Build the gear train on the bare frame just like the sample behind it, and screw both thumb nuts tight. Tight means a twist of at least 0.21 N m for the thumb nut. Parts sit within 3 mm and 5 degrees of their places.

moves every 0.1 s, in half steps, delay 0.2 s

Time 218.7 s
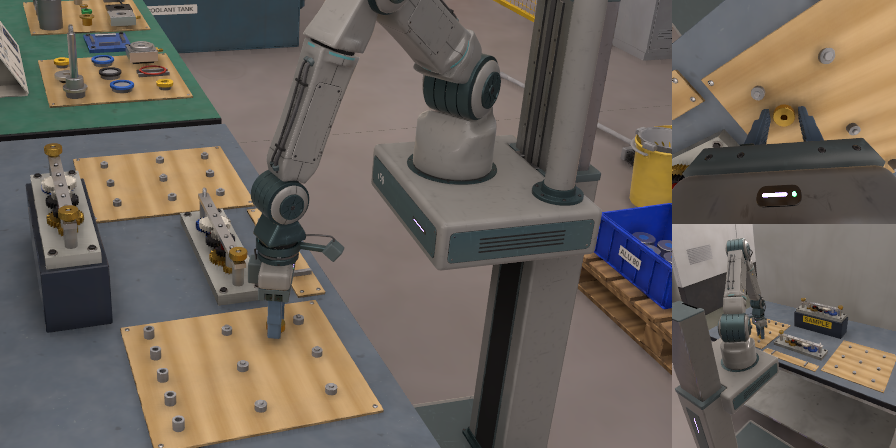C527 R483711576500600501495501400029e513573598

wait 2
R500484500
R500454500
R500424500
R500406502
R493412515500488500500
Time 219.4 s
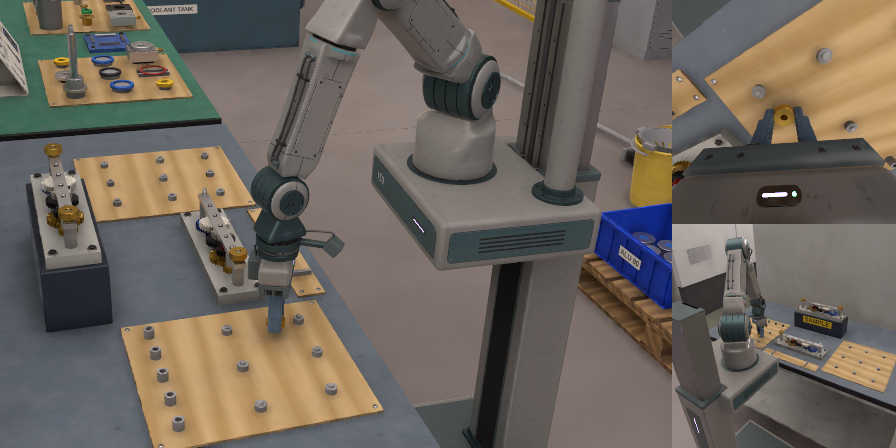C527 R483707576500600501495501400029e515570599

R482430539500470500500
R471456564500448500500
R464480578500432498500
R460494586502422498500e460486559
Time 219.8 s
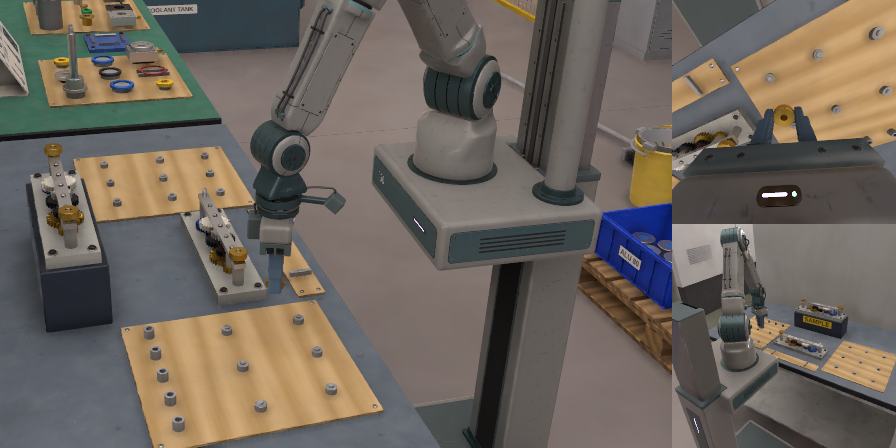C527 R482690579500600500504500400029e521559608

R460500588502418500500e460490559
R460500588500418500500e460492565
R462500588500418500500
R460500588500418500500
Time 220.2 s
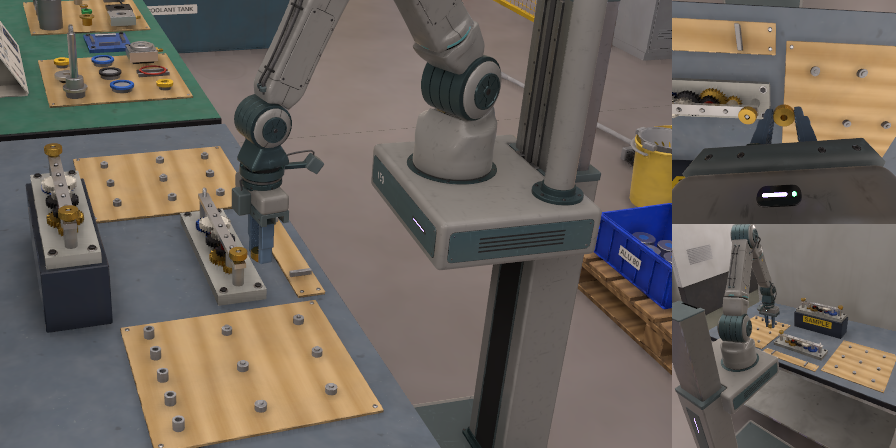C527 R474688596500600500553500415029e514555621

R460498588502418500500
R460498588502418500500
R460498588500418500500
R462500588500418498500
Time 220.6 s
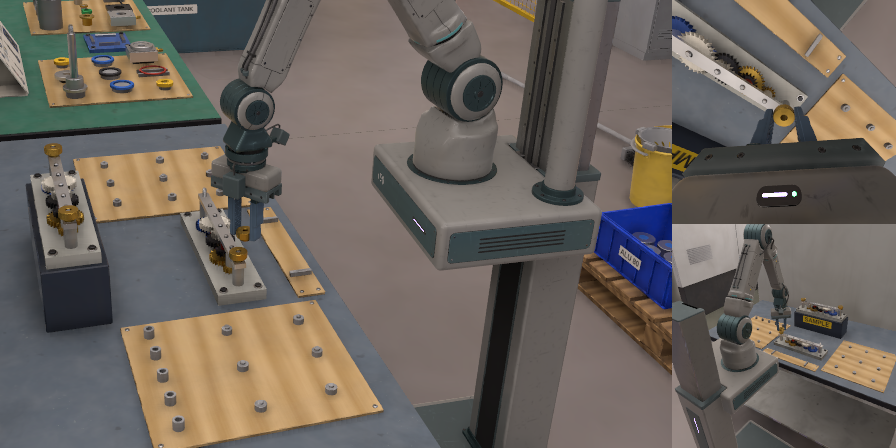C527 R466688613500600500590501457029e506554635

R462500590500418500500
R460500588500416500500
R460500588500416500500
R460500588500418500500
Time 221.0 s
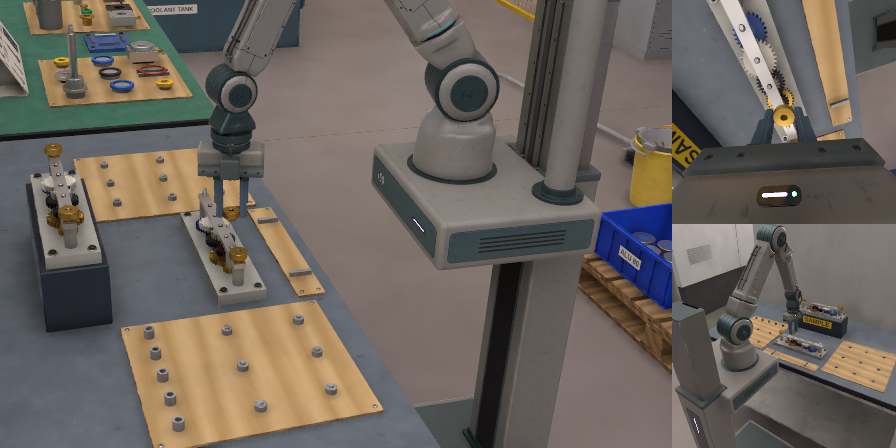C527 R458688631500600500599500513029e501555651

R460500588500418500500
R462498588500418500500
R460500588500418502500
R464502578500426502500
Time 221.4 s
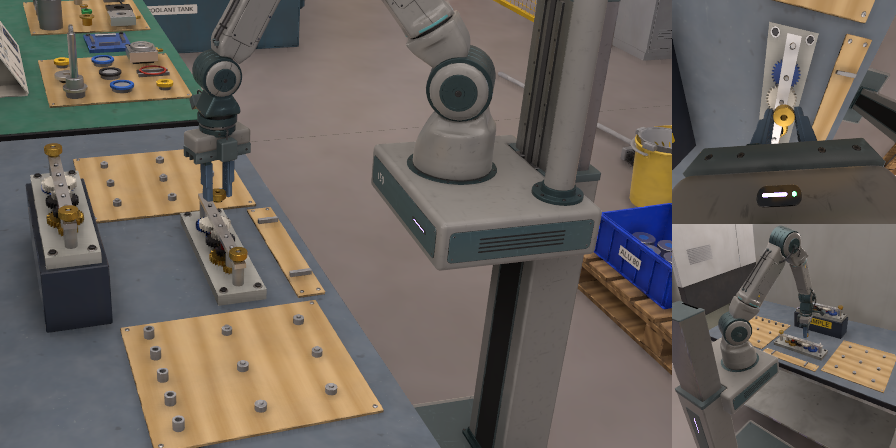C527 R450688649500600500576500565029e498558668

R471506564500440500500
R482508539502462500500
R493506517502482500500
hold
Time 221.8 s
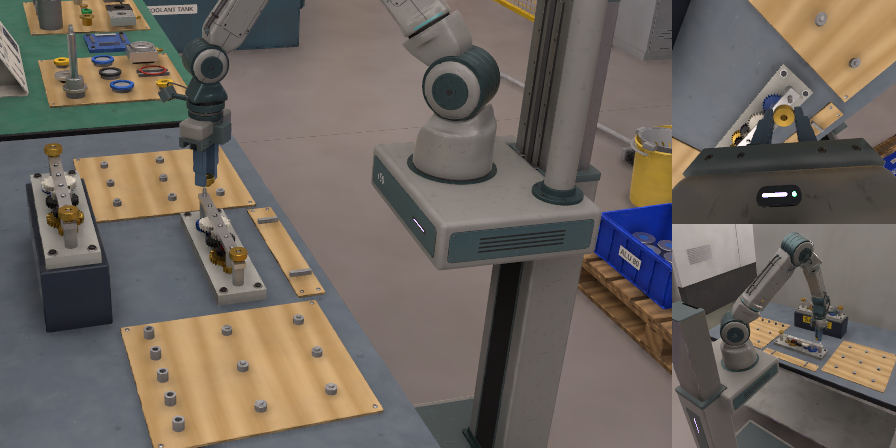C527 R443689666500600500532500595029e497564685

R500498500
hold
R500500500
R502506498498500500500
